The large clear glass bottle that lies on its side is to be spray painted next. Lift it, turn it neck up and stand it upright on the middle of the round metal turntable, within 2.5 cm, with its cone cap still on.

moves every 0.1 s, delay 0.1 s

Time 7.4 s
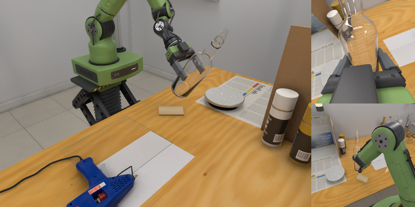C530 R542583450552551431419504441083e487496499

R542492532486497490500e541536535
R541493531485497490500e539542537
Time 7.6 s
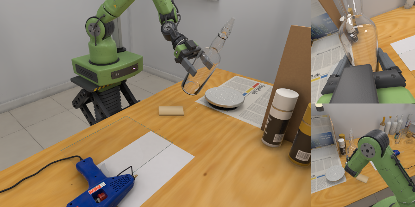C530 R552582457557539428421504439083e495503506

R539495531485497490500e535546544
R536496530484498490500e529548553
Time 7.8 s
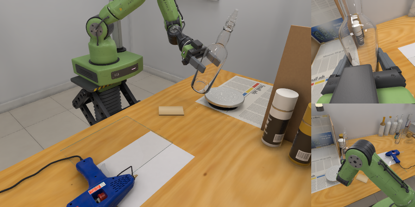C530 R559582462561529426422503437083e503512516

R533498528485498490500e522552556
R531501526486498490500e516555551
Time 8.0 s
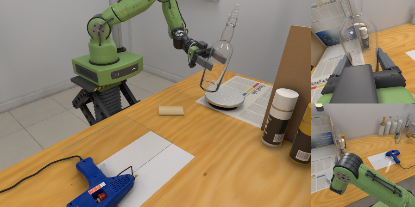C530 R567582468563516424423502436083e508523528

R529504523487498492500e510556543
R525510520491498495500e504548534
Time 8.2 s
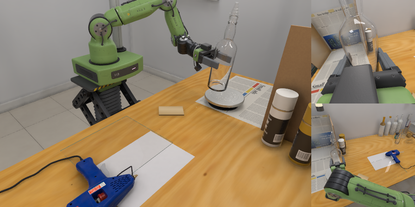C530 R575584475566503425425500434083e510535537

R520516517e502540522
R513518511e502530510
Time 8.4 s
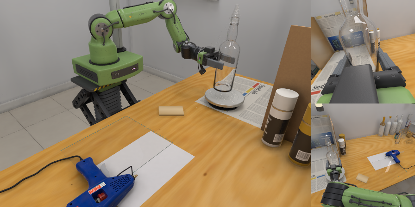C530 R579587478566501425425500434083e510543543

R506518505e503527503
R501515500e503521499
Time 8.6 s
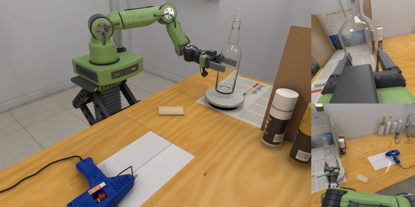C530 R581592480566501425425500434083e511548544

R499511499e503518498
R498506498e502511498
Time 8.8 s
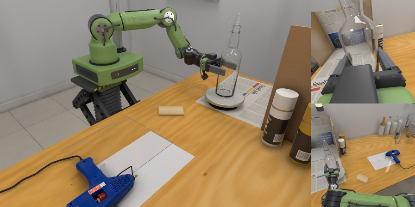C530 R581595480566501425425500434083e511551543

R498503499e501509500
R498501499499500500500
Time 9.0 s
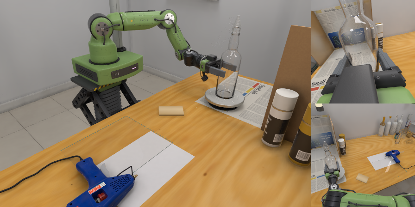C530 R581596480566500425425500434083e511552543

R498501500500500500500
hold
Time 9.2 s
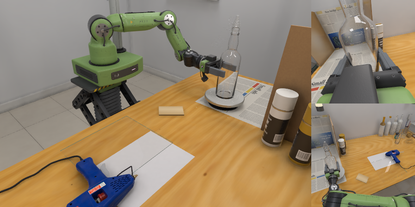C530 R581596480566500425425500434083e511553544

hold
R499501500500501500511
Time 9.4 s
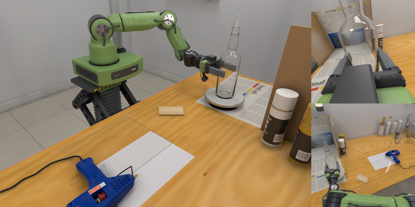C530 R581596480566500425425500434083e511553544

hold
hold
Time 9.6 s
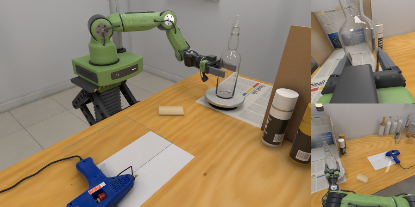C530 R581596480565500424424500435085e511553544

hold
R497499500
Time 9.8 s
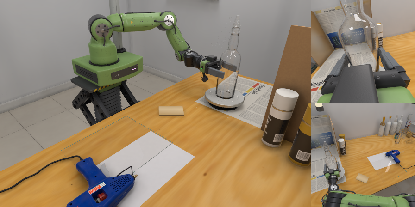C530 R581596480565500424424500435094e511554544

R492497506
R488495513
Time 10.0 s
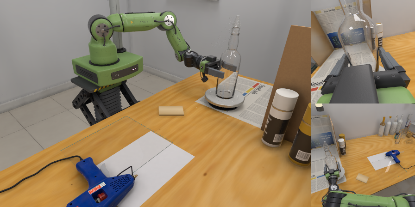C530 R579596481566500424424500434094e511553544

R483493519e491493522
R478492523e486494532
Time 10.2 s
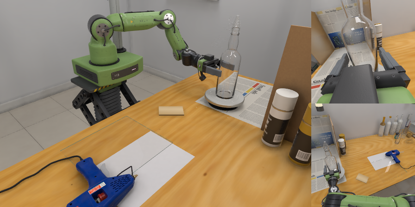C530 R577595484566500425425500434094e509552549

R475489528500500500500e481490537
R473488530e479490536
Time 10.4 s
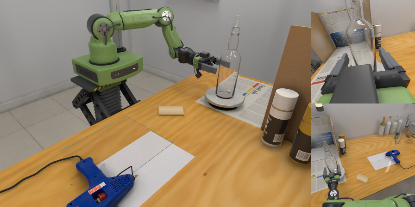C530 R571593490566500425425500434094e505549556

R474487528e480489530
R477487524e479490528
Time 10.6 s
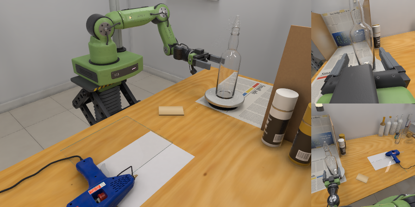C530 R566591497566500425425500434094e501547563

R481489519e482492522
R485490514
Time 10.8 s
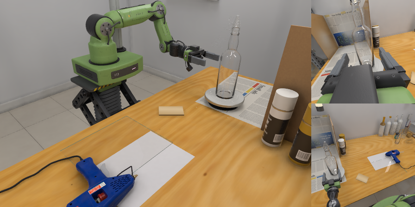C530 R562589501566500425425500434094e496545568

R491495508
hold
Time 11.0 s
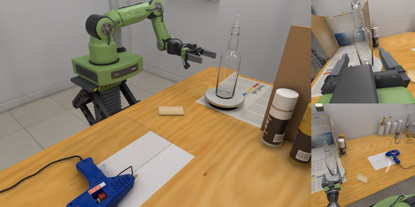C530 R560588503566500425425500434094e495543570

hold
hold
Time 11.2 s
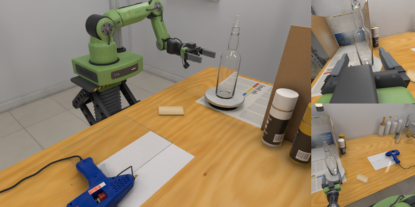C530 R560588503566500425425500434094e495543570

hold
hold
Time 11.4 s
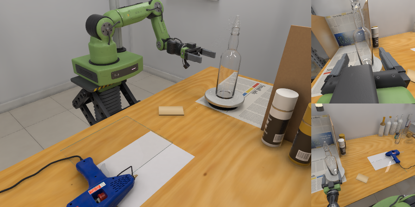C530 R560588503566500425425500434094e495543570

R499498499
hold
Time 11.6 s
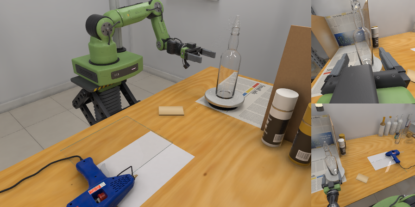C530 R560588503566500425425500434094e495543570

R498498499
hold
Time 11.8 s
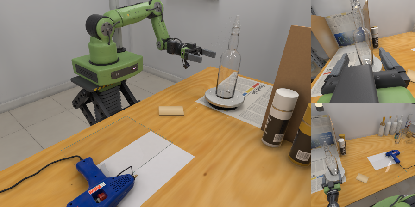C530 R560587503566500425425500434094e495543570

hold
R499499500
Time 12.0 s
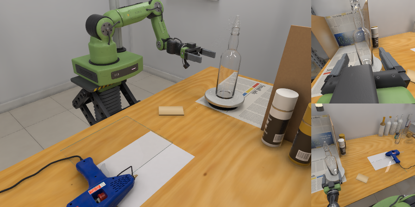C530 R560587503566500425425500434094e495543570

hold
hold
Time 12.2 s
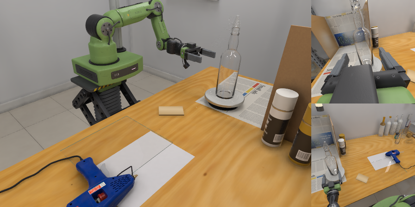C530 R560588503566500425425500434094e495543570

hold
hold
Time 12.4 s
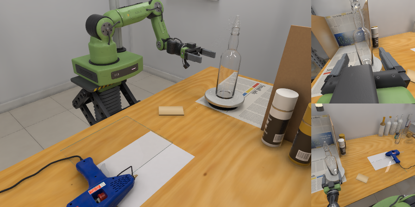C530 R560588503566500425425500434094e495543570

hold
hold
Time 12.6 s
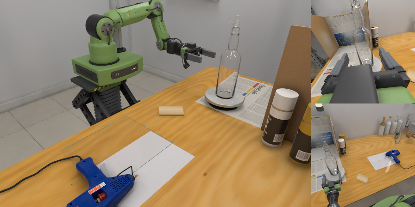C530 R560588503566500425425500434094e495543570

hold
hold
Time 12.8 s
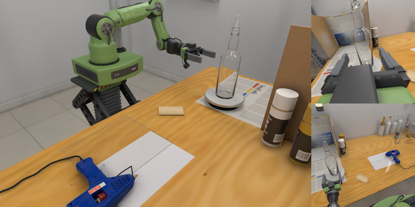C530 R560588503566500425425500434094e495543570

hold
hold
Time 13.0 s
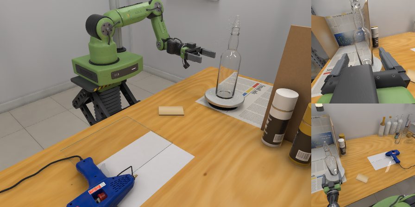C530 R560588503566500425425500434094e495543570

hold
hold
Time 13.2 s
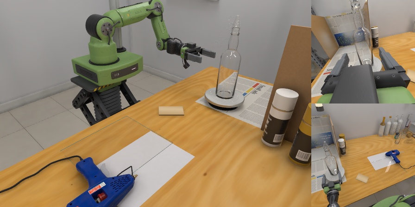C530 R560588503566500425425500434094e495543570

done
